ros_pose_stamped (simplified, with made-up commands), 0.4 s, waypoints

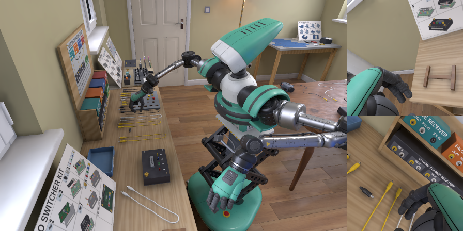R 494 -396 98, 1 1 -100, 98 -20 1, 21, tips 15 29 124, 23 65 125, 6 65 125, -10 40 66, -21 39 60. L 420 431 201, 1 0 -100, -92 -39 -1, 25, tips 15 -27 124, 24 -67 125, 6 -67 125, -10 -40 66, -22 -39 59. Base. Camera 713 768 805, -31 -78 -54, -93 37 1
right_pose: {position: {x: 0.4941, y: -0.3962, z: 0.0975}, orientation: {x: -0.773, y: -0.634, z: -0.006, w: 0.001}}
right_gripper: {position: 0.0213}
right_thumb: {thumb_x: 0.0148, thumb_y: 0.0288, thumb_z: 0.1240}
right_index: {index_x: 0.0233, index_y: 0.0652, index_z: 0.1249}
right_middle: {middle_x: 0.0062, middle_y: 0.0649, middle_z: 0.1255}
right_ring: {ring_x: -0.0098, ring_y: 0.0403, ring_z: 0.0658}
right_little: {little_x: -0.0210, little_y: 0.0389, little_z: 0.0598}
left_pose: {position: {x: 0.4199, y: 0.4309, z: 0.2013}, orientation: {x: -0.834, y: 0.552, z: -0.003, w: 0.004}}
left_gripper: {position: 0.0245}
left_thumb: {thumb_x: 0.0147, thumb_y: -0.0273, thumb_z: 0.1243}
left_index: {index_x: 0.0239, index_y: -0.0669, index_z: 0.1252}
left_middle: {middle_x: 0.0064, middle_y: -0.0667, middle_z: 0.1252}
left_ring: {ring_x: -0.0103, ring_y: -0.0403, ring_z: 0.0656}
left_little: {little_x: -0.0216, little_y: -0.0389, little_z: 0.0592}
base: {forward: 0.0000, left: 0.0000, turn_left: 0.000}

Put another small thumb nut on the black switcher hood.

right_pose: {position: {x: 0.4693, y: -0.5478, z: 0.0961}, orientation: {x: -0.774, y: -0.634, z: -0.006, w: -0.001}}
right_gripper: {position: 0.0212}
right_thumb: {thumb_x: 0.0149, thumb_y: 0.0287, thumb_z: 0.1240}
right_index: {index_x: 0.0232, index_y: 0.0647, index_z: 0.1250}
right_middle: {middle_x: 0.0063, middle_y: 0.0649, middle_z: 0.1255}
right_little: {little_x: -0.0216, little_y: 0.0390, little_z: 0.0593}
left_pose: {position: {x: 0.4201, y: 0.4309, z: 0.2013}, orientation: {x: -0.834, y: 0.552, z: -0.003, w: 0.004}}
left_gripper: {position: 0.0254}
left_thumb: {thumb_x: 0.0147, thumb_y: -0.0263, thumb_z: 0.1247}
left_index: {index_x: 0.0238, index_y: -0.0669, index_z: 0.1252}
left_middle: {middle_x: 0.0064, middle_y: -0.0669, middle_z: 0.1252}
left_ring: {ring_x: -0.0104, ring_y: -0.0402, ring_z: 0.0656}
left_little: {little_x: -0.0212, little_y: -0.0390, little_z: 0.0592}
base: {forward: 0.0001, left: 0.0001, turn_left: 0.000}
